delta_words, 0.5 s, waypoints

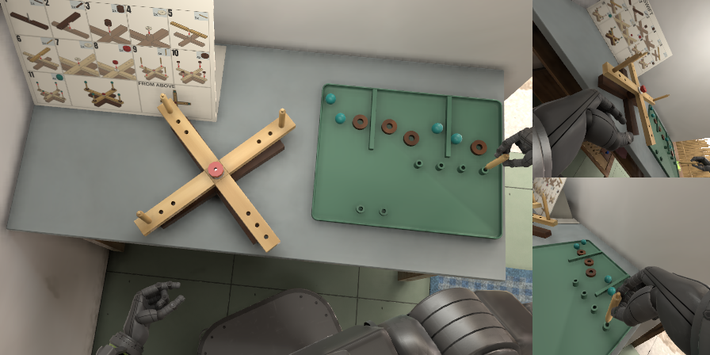R 479 1017 300, -38 92 -13, -33 0 95, 1, tips 12 30 104, 20 49 106, 5 38 103, -8 34 51, -18 33 46. L -174 1023 33, 91 -1 41, 37 -41 -83, 8, tips 12 -25 105, 13 -54 106, 6 -37 62, -8 -33 55, -18 -33 50. Base. Camera 1130, 0 97 25, 100 0 0

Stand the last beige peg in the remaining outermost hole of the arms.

R left 103 up 62 near 35 tipaway 3 ccw 14 tipright 1 close 1t503511496i498490496m500498499r500501497l500501498 L left 1 open 1t500500500i500499500m500500500r500500500l500500500 B500500500
